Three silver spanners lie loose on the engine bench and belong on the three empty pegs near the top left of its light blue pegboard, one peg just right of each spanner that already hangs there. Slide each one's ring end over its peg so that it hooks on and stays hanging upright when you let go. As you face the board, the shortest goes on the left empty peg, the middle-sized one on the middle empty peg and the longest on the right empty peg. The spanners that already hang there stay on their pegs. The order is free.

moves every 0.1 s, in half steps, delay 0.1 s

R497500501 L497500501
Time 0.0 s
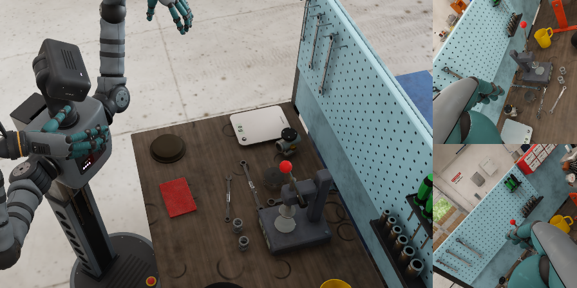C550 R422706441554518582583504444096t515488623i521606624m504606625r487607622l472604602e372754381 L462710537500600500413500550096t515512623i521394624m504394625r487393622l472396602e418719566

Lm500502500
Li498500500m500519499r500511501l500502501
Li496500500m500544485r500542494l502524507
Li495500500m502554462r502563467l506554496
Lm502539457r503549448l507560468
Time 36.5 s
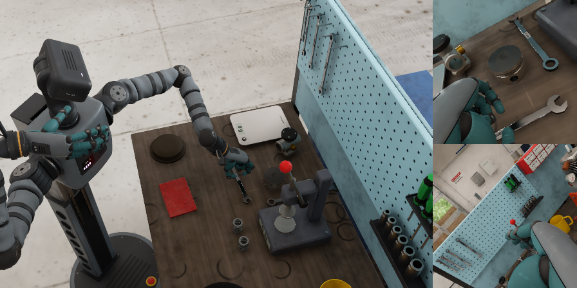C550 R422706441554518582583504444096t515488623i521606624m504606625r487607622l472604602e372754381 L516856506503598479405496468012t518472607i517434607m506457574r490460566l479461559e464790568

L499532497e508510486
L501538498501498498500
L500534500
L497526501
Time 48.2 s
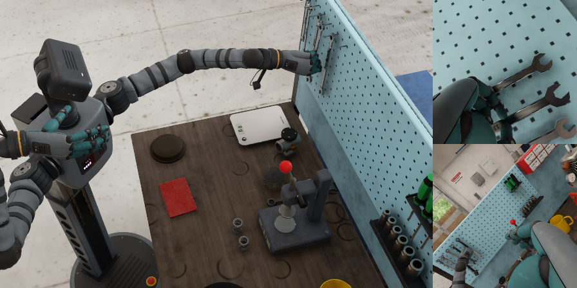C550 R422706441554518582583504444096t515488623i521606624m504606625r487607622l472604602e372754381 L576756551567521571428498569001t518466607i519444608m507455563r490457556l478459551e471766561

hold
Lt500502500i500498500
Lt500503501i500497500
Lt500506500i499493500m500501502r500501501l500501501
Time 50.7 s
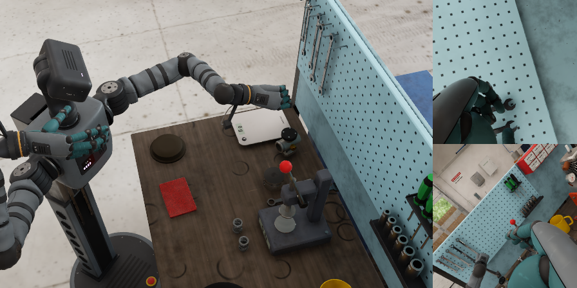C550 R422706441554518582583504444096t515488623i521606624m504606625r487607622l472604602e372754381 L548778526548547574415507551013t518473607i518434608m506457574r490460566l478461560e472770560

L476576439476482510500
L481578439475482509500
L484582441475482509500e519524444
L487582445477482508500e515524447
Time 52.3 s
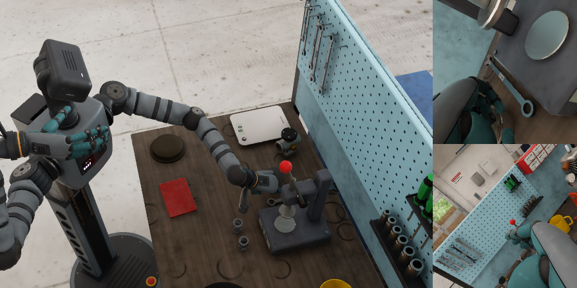C550 R422706441554518582583504444096t515488623i521606624m504606625r487607622l472604602e372754381 L539853486499593537400500497013t518473607i518434608m506457574r490460566l478461560e477798524

hold
hold
hold
hold
hold
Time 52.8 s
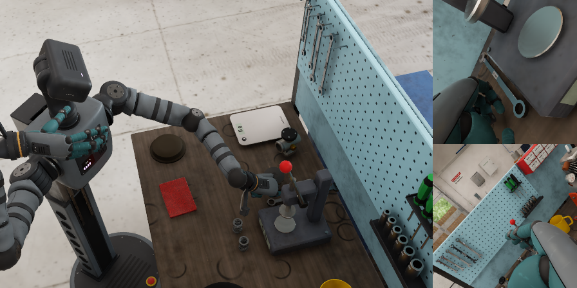C550 R422706441554518582583504444096t515488623i521606624m504606625r487607622l472604602e372754381 L539856486498594535400500496013t518473607i518434608m506457574r490460566l478461560e477798524

L498500504
L500500504
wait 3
L497504501
L497512501
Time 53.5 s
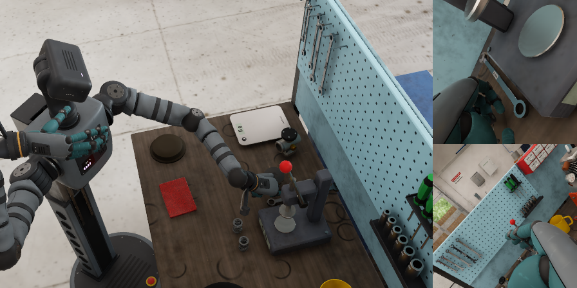C550 R422706441554518582583504444096t515488623i521606624m504606625r487607622l472604602e372754381 L539856486498594535400500496013t518473607i518434608m506457574r490460566l478461560e477798524

L498522499498500499500
L497528496
L496526498
L497520501
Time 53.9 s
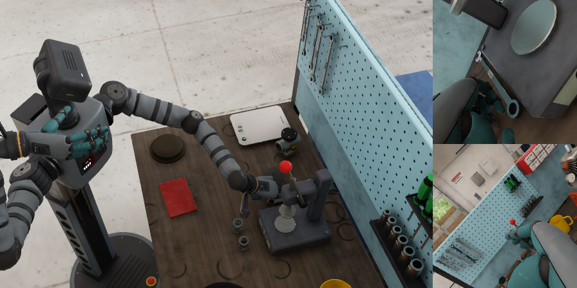C550 R422706441554518582583504444096t515488623i521606624m504606625r487607622l472604602e372754381 L539860486499594534400500496013t518473607i518434608m506457574r490460566l478461560e476800522

L498512504
L497506501
L497502501
hold
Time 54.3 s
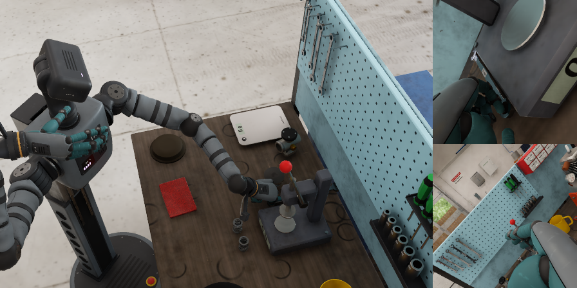C550 R422706441554518582583504444096t515488623i521606624m504606625r487607622l472604602e372754381 L539864485499594534400500496013t518473607i518434608m506457574r490460566l478461560e475801521

hold
L499500502
hold
L497500501
hold
L496500503
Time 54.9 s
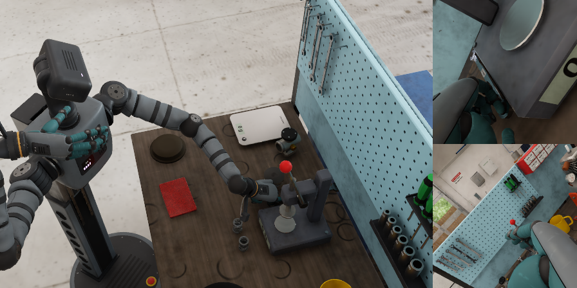C550 R422706441554518582583504444096t515488623i521606624m504606625r487607622l472604602e372754381 L539864485499594534400500496013t518473607i518434608m506457574r490460566l478461560e475801521

L498502504
L494502503500502500500
L486500501500508500500
L474500502500514500500
L461502501500522500500i500500499
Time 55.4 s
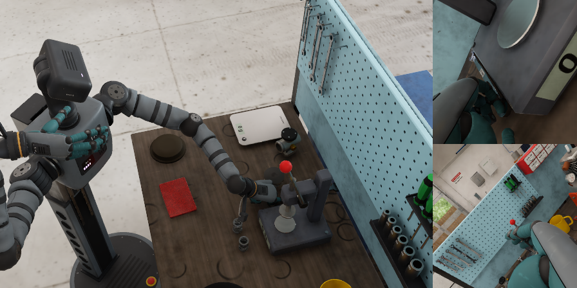C550 R422706441554518582583504444096t515488623i521606624m504606625r487607622l472604602e372754381 L538864485500594534400500499013t518473607i518433608m506457574r490460566l478461560e475802523

L448504499500530500500
L443504501500534500500
L441502500499534502500
L441504500499534502500i500501500
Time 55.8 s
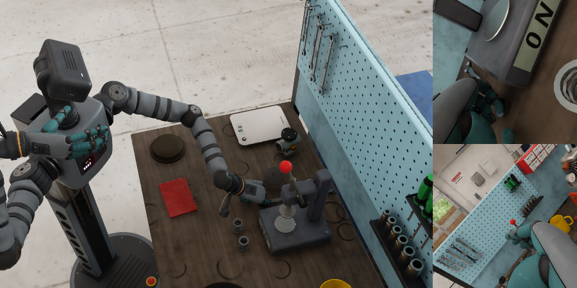C550 R421706441554518582583504444096t515488623i521606624m504606625r487607622l472604602e372754381 L529865485508594533402501520014t518473607i517432607m506457574r490460566l478461560e474803535

L442504498502536501500
L442504498502536501500
L441504500501536503500
L443504501499536502500
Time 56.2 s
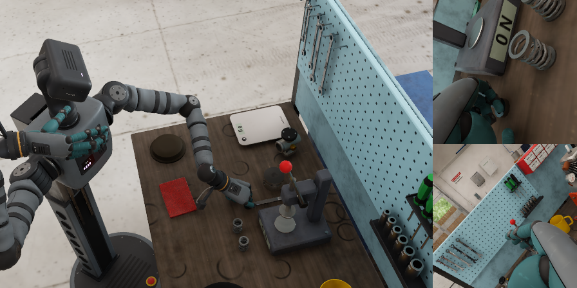C550 R422706441554518582583504444096t515488623i521606624m504606625r487607622l472604602e372754381 L515865484517594530412501548014t518473607i517432607m506457574r490460566l478461560e471802547

L443504501500534500500i500502500
L443506501502534501500
L444504499501536503500
L444504499501536503500
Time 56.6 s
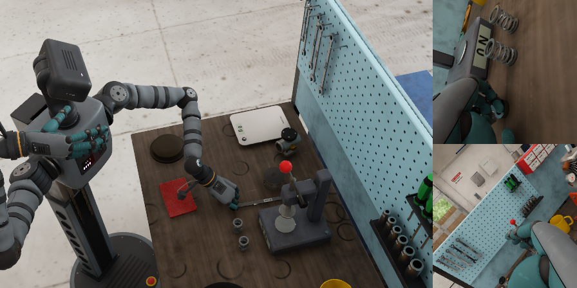C550 R422706441554518582583504444096t515488623i521606624m504606625r487607622l472604602e372754381 L505865484524594525425501566014t518473607i517433607m506457574r490460566l478461560e469801553

L443506501502536501500
L443506501500536500500
L444506502501536503500i500501501
L448506504502532501500
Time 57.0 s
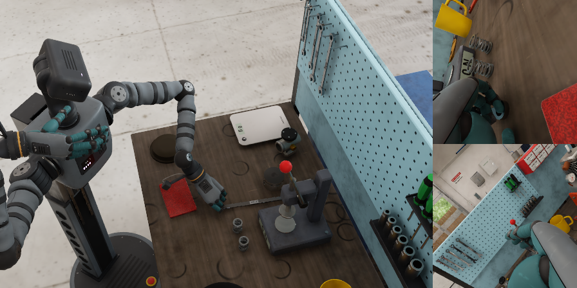C550 R422706441554518582583504444096t515488623i521606624m504606625r487607622l472604602e372754381 L494865484530594518446501584013t518473607i517433607m506457574r490460566l478461560e466799560

L456506506502526501500
L468506505502520501500
L482506504502512501500
hold
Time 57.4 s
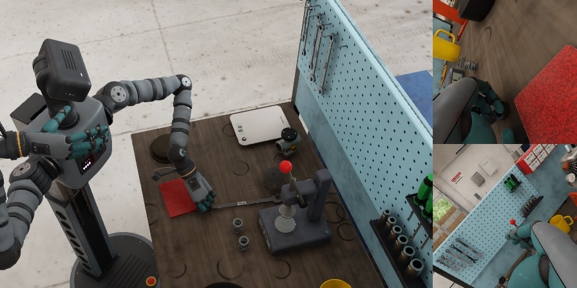C550 R421706441554518582583504444096t515488623i521606624m504606625r487607622l472604602e372754381 L485865484533594512463501593013t518473607i517433608m506457574r490460566l478461560e464797564

Li500501500
hold
hold
L501496503
L505484503503500504500
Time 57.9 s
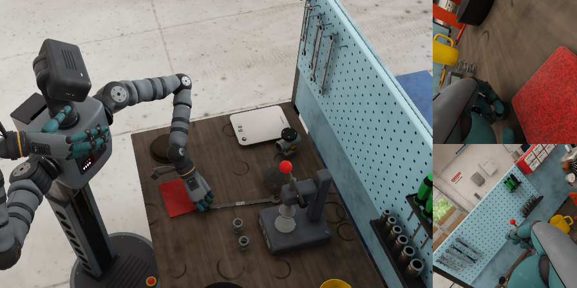C550 R422706441554518582583504444096t515488623i521606624m504606625r487607622l472604602e372754381 L484865484532594511465501594013t518473607i517434608m506457574r490460566l478461560e464797565

L524464502500502509500
L541450500499506515500i500499500
L556448501498508520500
L565452501498508524500
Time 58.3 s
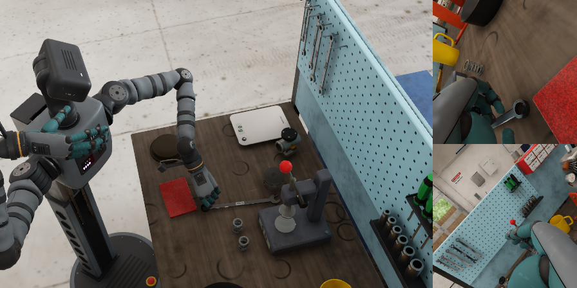C550 R422706441554518582583504444096t515488623i521606624m504606625r487607622l472604602e372754381 L490857484524596510468498595013t518473607i517434608m506457574r490460566l478461560e465791566

L572462501496508528500
L578470499496510528500
L578482499496512528500e527508453
L572496501496510528500e526524444
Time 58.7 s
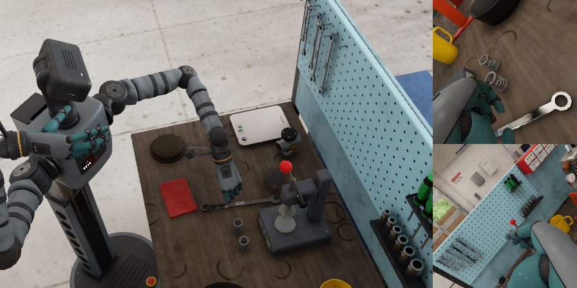C550 R422706441554518582583504444096t515488623i521606624m504606625r487607622l472604602e372754381 L509849484503600507477494597013t518473607i517433608m506457574r490460566l478461560e471786560

L565508501497510526500e528524431
L556518501498508521500
L546528500498506517500
L527528501499504511500
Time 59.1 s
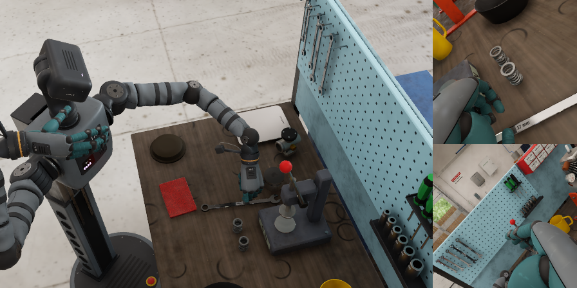C550 R422706441554518582583504444096t515488623i521606624m504606625r487607622l472604602e372754381 L520852484487599505484492598013t518473607i517433608m506457574r490460566l478461560e475790548

L510522503500502504500
L503512504
hold
hold
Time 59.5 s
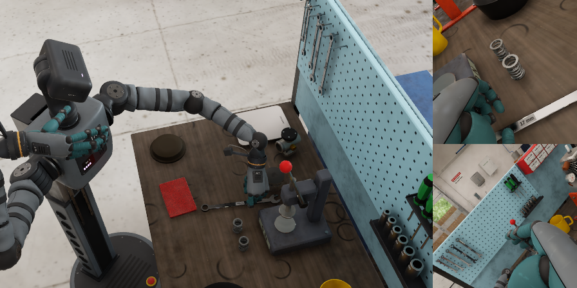C550 R422706441554518582583504444096t515488623i521606624m504606625r487607622l472604602e372754381 L523856484483598505485492599013t518473607i517433608m506457574r490460566l478461560e477793540

hold
L496508503
L496518503
L497530501498502499500
L497536501
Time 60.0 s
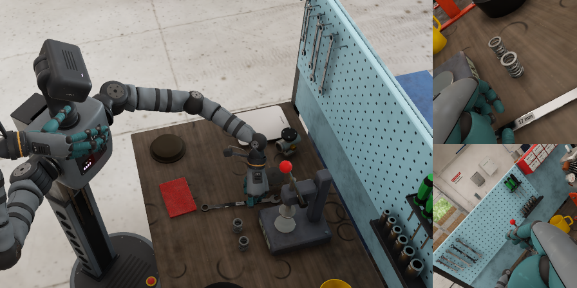C550 R422706441554518582583504444096t515488623i521606624m504606625r487607622l472604602e372754381 L523858484483598505485492599013t518473607i517433608m506457574r490460566l478461560e477794540

L495534502
L496524503
L497514501501502498500
L497506501
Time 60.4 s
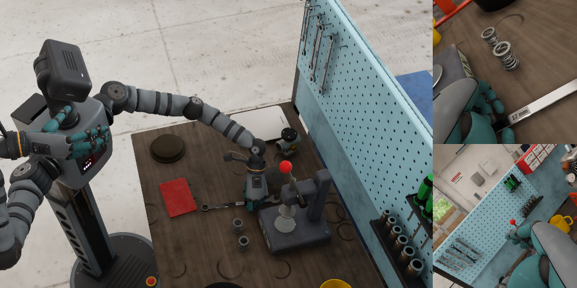C550 R422706441554518582583504444096t515488623i521606624m504606625r487607622l472604602e372754381 L523866484483598505486493599013t518473607i517433608m506457574r490460566l478461560e476798537

hold
hold
hold
L497502501
hold
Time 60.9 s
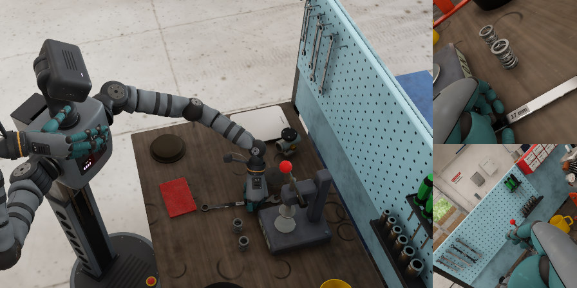C550 R422706441554518582583504444096t515488623i521606624m504606625r487607622l472604602e372754381 L523867484484599505487493599013t518473607i518434607m506457574r490460566l478461560e476798536

hold
hold
L496502503t500495500i500504501
hold
Li501504501
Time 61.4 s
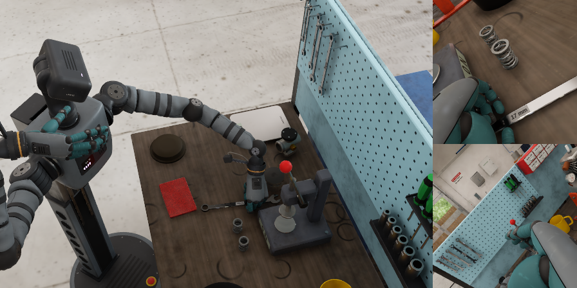C550 R422706441554518582583504444096t515488623i521606624m504606625r487607622l472604602e372754381 L523866484484599505487493599010t518471607i518436608m506457574r490460566l478461560e476798536

Lt500499500i501505500
Lt500503499i501505500
Li500505500
Lt500500499i499500500
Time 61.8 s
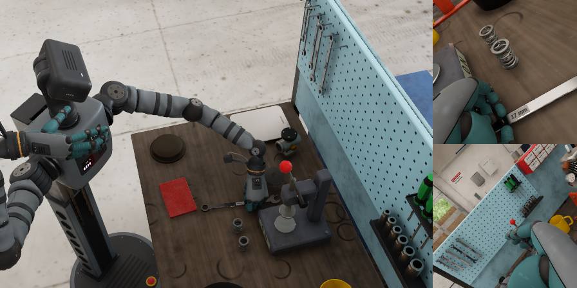C550 R422706441554518582583504444096t515488623i521606624m504606625r487607622l472604602e372754381 L523867484484599505487493599007t518471606i519442607m506457574r490460566l478461560e476798536

Lt500496499i500501499m500500499r500500499l501500499
L496502503t500493498i500503498m500500497r500500497l501500497
Li501504498
Lt500495499i501506498m500500497r500500497l501500497
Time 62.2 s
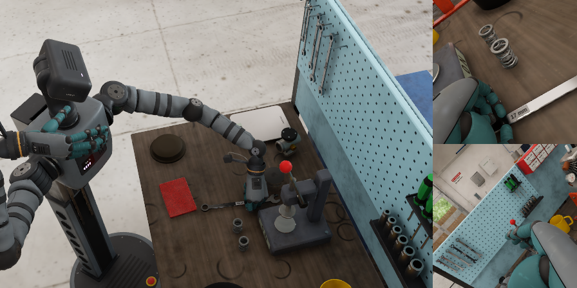C550 R421706441554518582583504444096t515488623i521606624m504606625r487607622l472604602e372754381 L523867484484599505487493599003t518467605i518442607m507457571r490460563l479461557e476798536

L497502501m500500497r500500497l501500497
Li501505498m500500497
Lt500496498i501505498m500500497r499500497l500500498
hold
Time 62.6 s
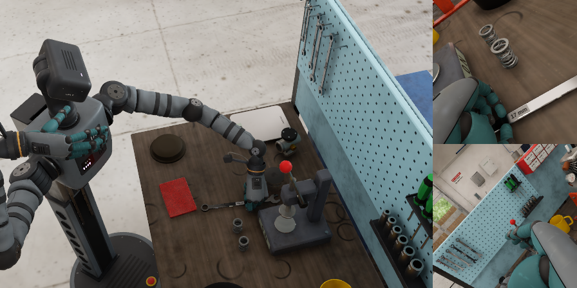C550 R422706441554518582583504444096t515488623i521606624m504606625r487607622l472604602e372754381 L523867484484599505487493599003t518467606i519442607m507456567r490460559l479461554e476798535

Lm500500497r500499497l500499498
hold
Lm500500497r500499498
Lm500499498r499499499l500499499
L496500500
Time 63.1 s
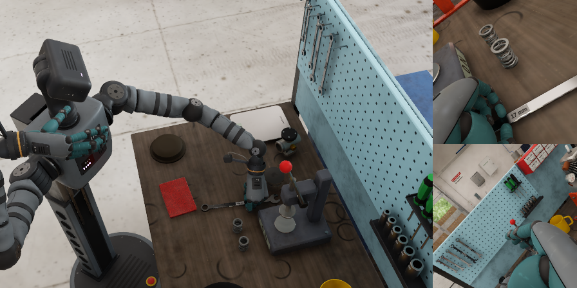C550 R422706441554518582583504444096t515488623i521606624m504606625r487607622l472604602e372754381 L523867484484599505487493599003t518467606i519442607m507456564r490459557l479460552e476798535

L496496500
L496490500m500499499r500499499l500499499
L496480500
L497468501
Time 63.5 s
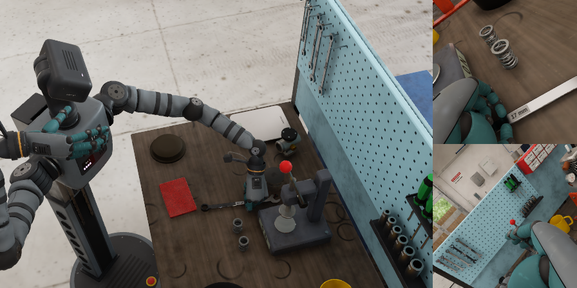C550 R422706441554518582583505444096t515488623i521606624m504606625r487607622l472604602e372754381 L523865484484599506487492599003t518467606i519442607m507455563r490458556l478458551e476797537

L497460501t500495498i501506498r500499500
L497458501t500497498i500504499m500500501
L497464501l500500501
L497476501t500496497i500504498
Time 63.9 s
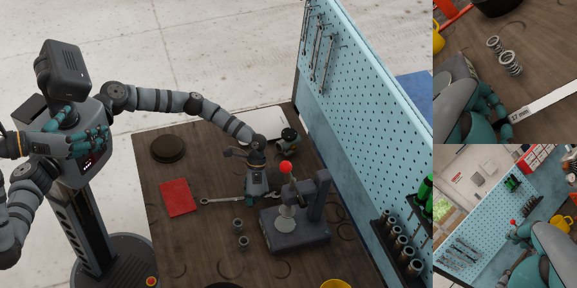C550 R422706441554518582583504444096t515488623i521606624m504606625r487607622l472604602e372754381 L523857484484599505487493599003t518467607i518443608m507455563r490457556l478458551e476794540

Lt500495497i501505498
Lt501494496i501506497l501500500
Lm500500499
L496498500
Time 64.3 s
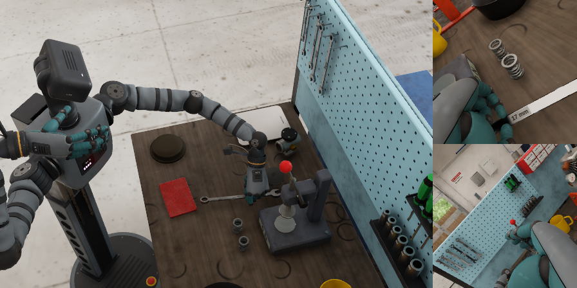C550 R422706441554518582583504444096t515488623i521606624m504606625r487607622l472604602e372754381 L523856484484599505487493599003t518467607i519443607m507455563r490457556l478458551e476793541

Li501505498
hold
hold
hold
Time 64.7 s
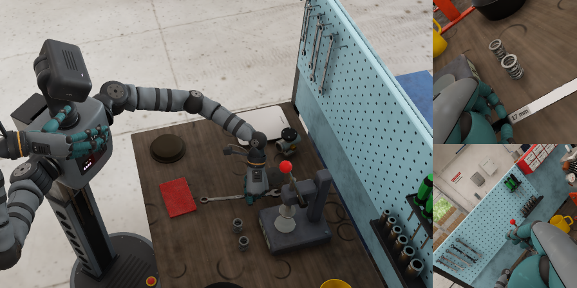C550 R422706441554518582583504444096t515488623i521606624m504606625r487607622l472604602e372754381 L523856484484599505487493599003t518467607i519443607m507455562r490457556l478458551e476793541

L496498498
hold
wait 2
L497484501498498499500
L497466501
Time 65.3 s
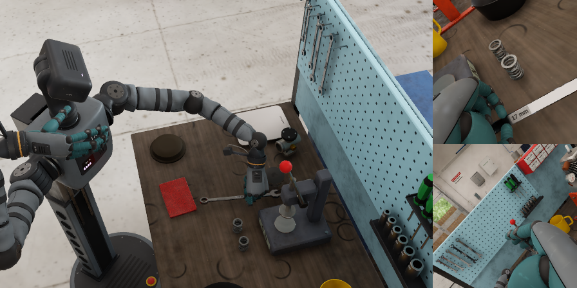C550 R422706441554518582583504444096t515488623i521606624m504606625r487607622l472604602e372754381 L523856484484599505487493599003t518467607i519443607m507455562r490457556l478458551e476793541

L498444499494494499500
L499430497487486500500
L498430499482480499500
L496438498478476499500e486482547
